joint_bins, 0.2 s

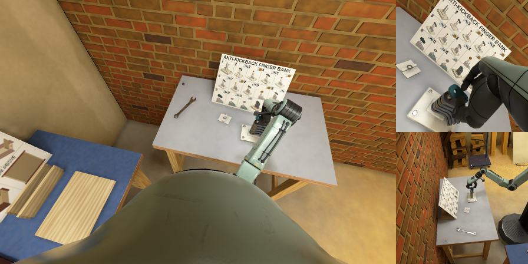R joints 35 24 94 17 -82 -22, 640 -299 1008, 5 0 -100, 99 -16 5, 9, tips 23 35 129, 24 73 131, 8 54 77, -13 51 68. Torso joints 743. Base. Camera 99 4 1709, 53 3 -85, 5 -100 0

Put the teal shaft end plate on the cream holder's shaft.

127 127 130 125 130 128 0 128 128 128 128 128 128 128 128 128 128 128 128 128 128 128 128
